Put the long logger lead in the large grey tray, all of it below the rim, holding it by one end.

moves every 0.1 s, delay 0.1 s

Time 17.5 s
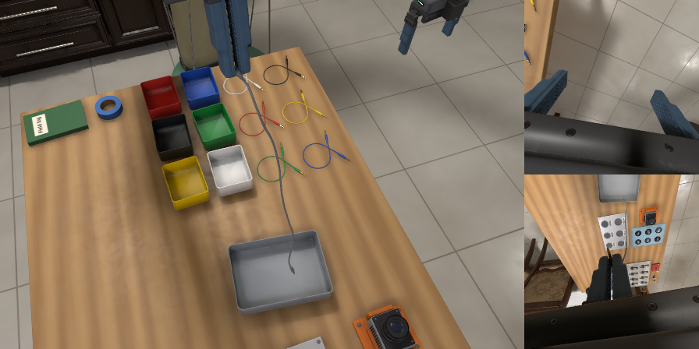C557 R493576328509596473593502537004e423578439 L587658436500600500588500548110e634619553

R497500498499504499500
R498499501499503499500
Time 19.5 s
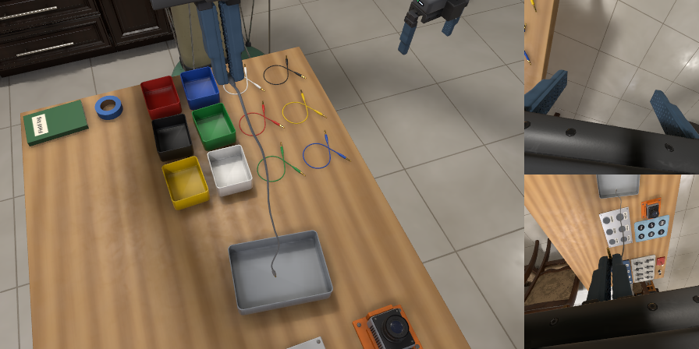C557 R492576327510595471595500532004e421578439 L587658436500600500588500548110e634619553

hold
hold
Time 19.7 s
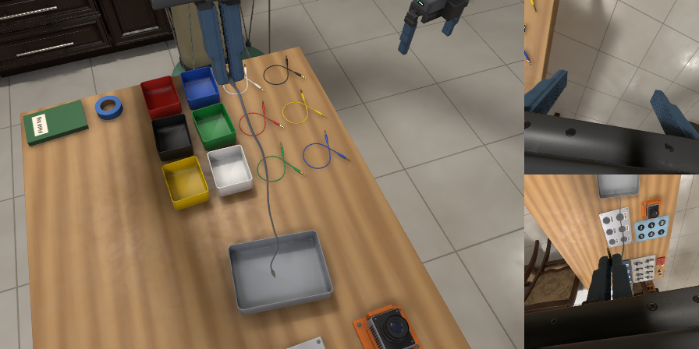C557 R492576327510595471595500532004e421578439 L587658436500600500588500548110e634619553

hold
hold
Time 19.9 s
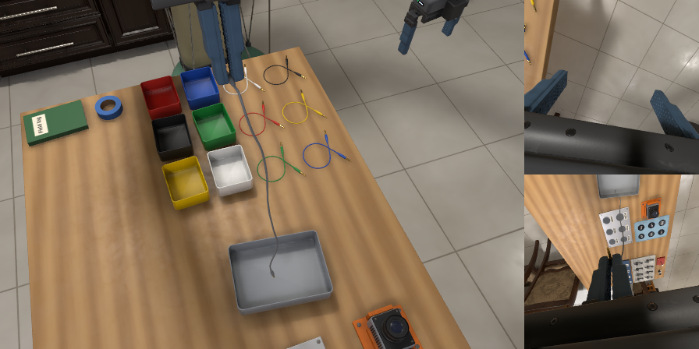C557 R492576327510595471595500532004e421578439 L587658436500600500588500548110e634619553

hold
hold
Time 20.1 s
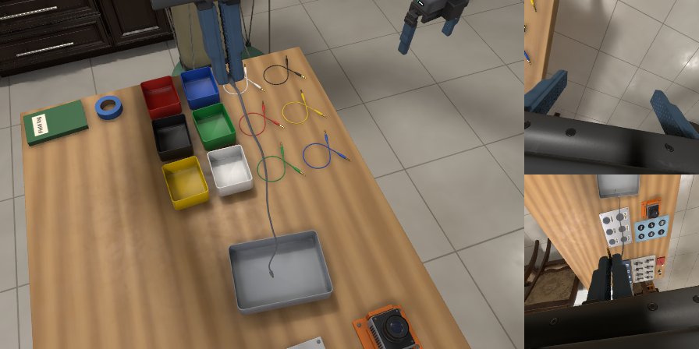C557 R492576327510595471595500532004e421578439 L587658436500600500588500548110e634619553

hold
hold
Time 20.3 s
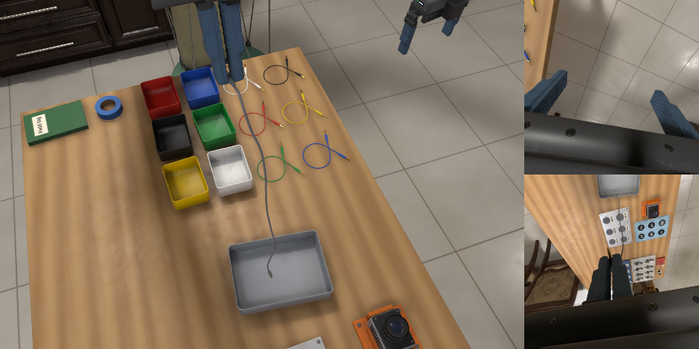C557 R492576327510595471595500532004e421578439 L587658436500600500588500548110e634619553

hold
hold
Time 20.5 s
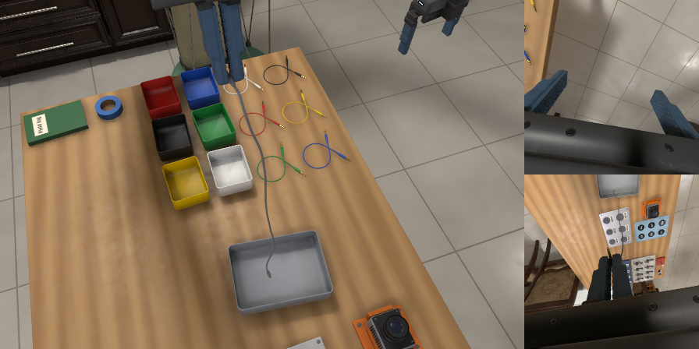C557 R491576327510595471595500532004e421578439 L587658436500600500588500548110e634619553

hold
hold
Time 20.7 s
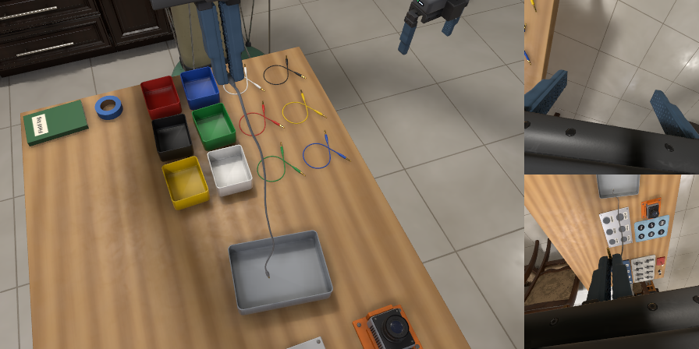C557 R491576327510595471595500532004e421578439 L587658436500600500588500548110e634619553

hold
hold
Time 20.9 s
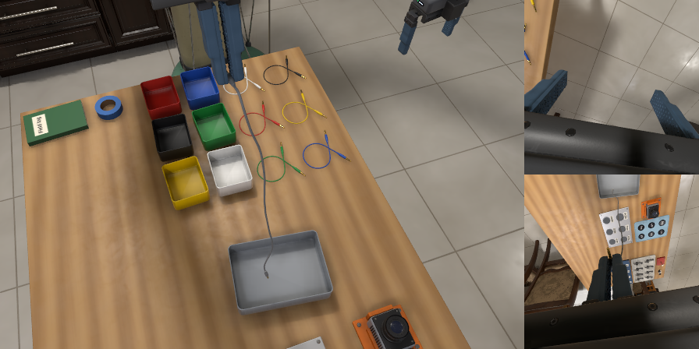C557 R491576327510595471595500532004e421578439 L587658436500600500588500548110e634619553

hold
hold
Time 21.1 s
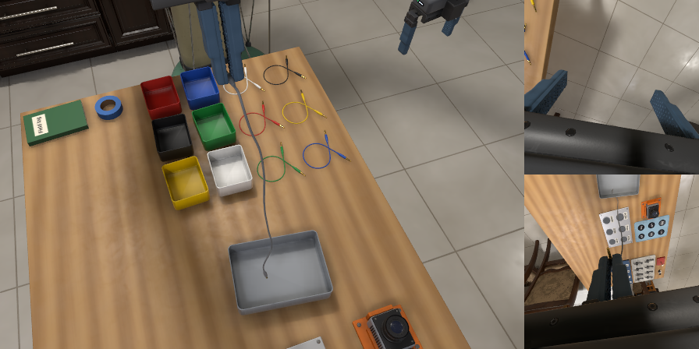C557 R491576327510595471595500532004e421578439 L587658436500600500588500548110e634619553

hold
hold
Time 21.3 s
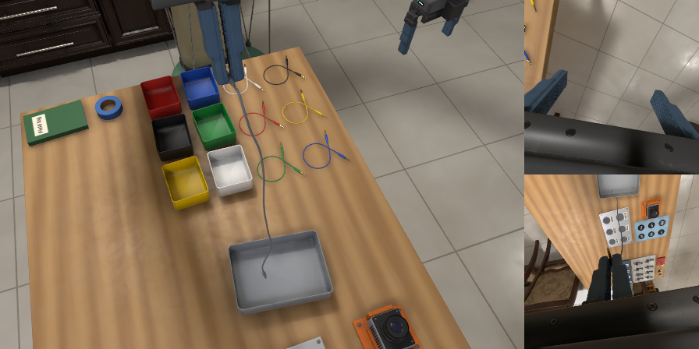C557 R491576327510595471595500532004e421578439 L587658436500600500588500548110e634619553

hold
hold
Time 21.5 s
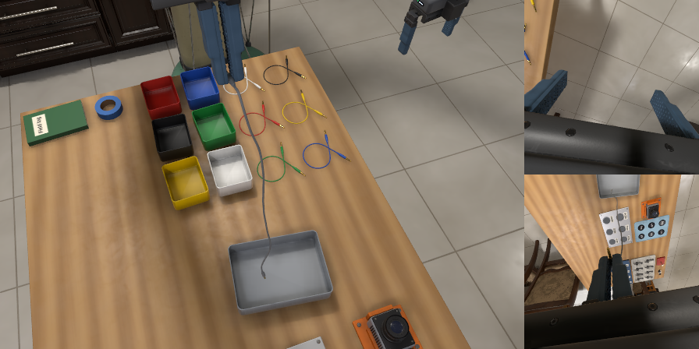C557 R492576327510595471595500532004e421578439 L587658436500600500588500548110e634619553

hold
hold
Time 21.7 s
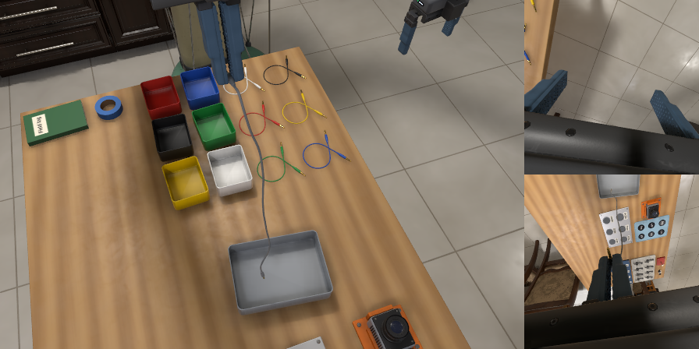C557 R492576327510595471595500532004e421578439 L587658436500600500588500548110e634619553

hold
hold
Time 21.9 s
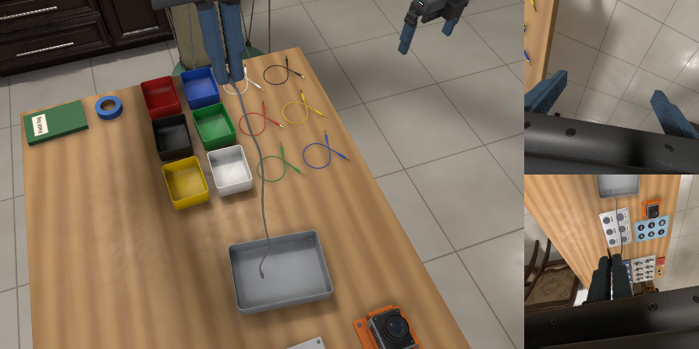C557 R492576327510595471595500532004e421578439 L587658436500600500588500548110e634619553

hold
hold
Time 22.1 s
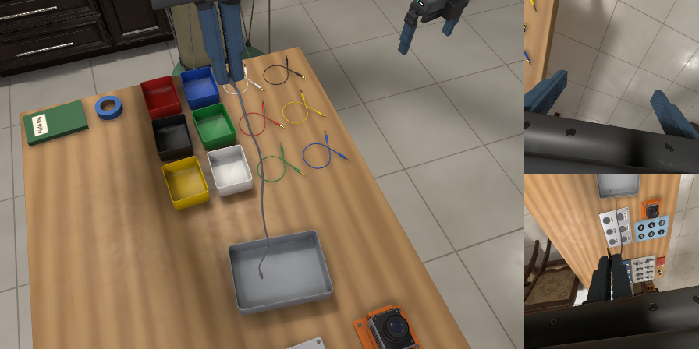C557 R492576327510595471595500532004e421578439 L587658436500600500588500548110e634619553

hold
hold
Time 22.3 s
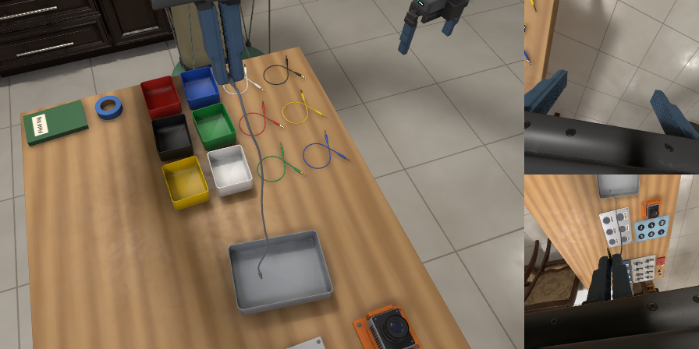C557 R492576327510595471595500532004e421578439 L587658436500600500588500548110e634619553

hold
hold
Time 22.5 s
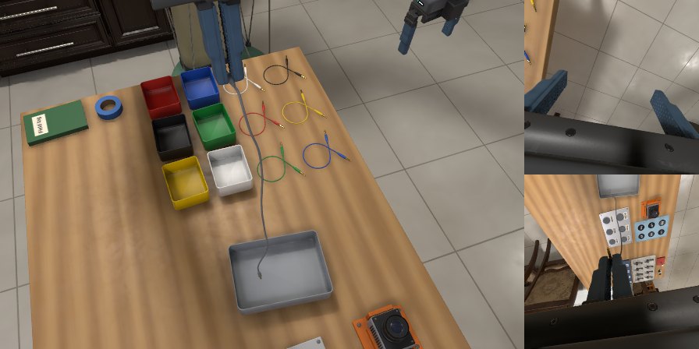C557 R492576327510595471595500532004e421578439 L587658436500600500588500548110e634619553

hold
hold
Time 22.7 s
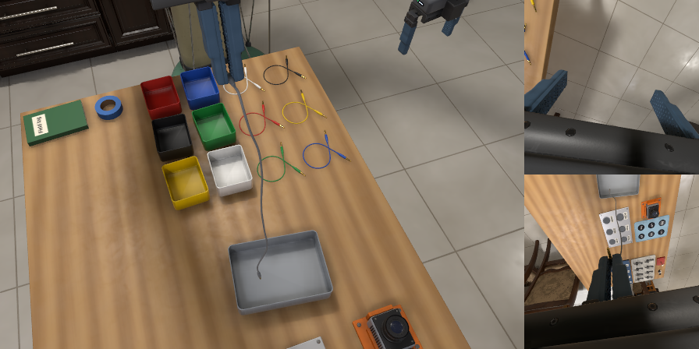C557 R491576327510595471595500532004e421578439 L587658436500600500588500548110e634619553

hold
R491501503502500501500e518498503
